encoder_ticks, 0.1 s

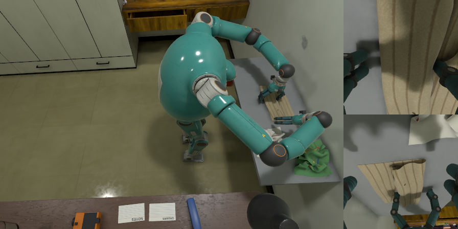R joints 61 68 -55 93 -73 69 31, 478 -224 906, -1 49 -87, -100 0 1, 118, tips 0 -68 145, 12 67 146, -12 67 147. L joints 79 20 -68 81 -107 89 74, 444 -41 853, -1 -2 -100, 100 1 -1, 87, tips 0 53 145, 12 -51 147, -12 -51 146. Torso joints 482. Base. Camera -124 -741 1840, -3 53 -85, 100 -2 -5
2742,2822,1423,3101,1219,2835,2397,118,0,-68,145,12,67,146,-12,67,147,2946,2276,1278,2968,827,3064,2895,87,0,53,145,12,-51,147,-12,-51,146,482,0,0,2048

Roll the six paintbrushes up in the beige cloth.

2742,2822,1423,3102,1219,2835,2397,119,0,-69,145,12,68,147,-12,68,147,2944,2278,1277,2979,827,3066,2903,86,0,52,146,12,-52,146,-12,-52,146,482,0,0,2048
